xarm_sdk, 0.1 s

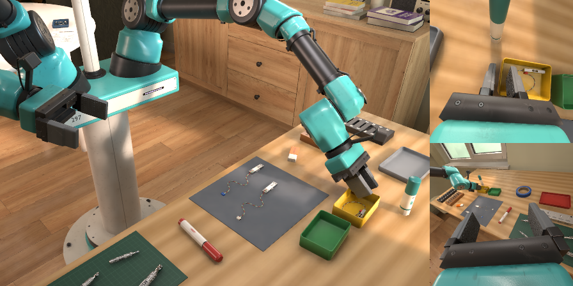R 592 -314 1016, 83 52 -20, 53 -85 1, 94. L 921 176 785, 73 7 -68, 10 -99 0, 23. Camera 1194 -562 1367, -61 57 -54, 68 73 0
right.set_servo_cartesian([591.8, -313.6, 1015.8, 178.5, -78.2, 33.8])
right.set_gripper_position(850)
left.set_servo_cartesian([920.9, 176.4, 785.3, 179.9, -47.5, 5.9])
left.set_gripper_position(210)

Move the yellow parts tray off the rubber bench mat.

left.set_servo_cartesian([920.6, 176.4, 785.5, 179.9, -47.5, 5.4])
left.set_gripper_position(2)
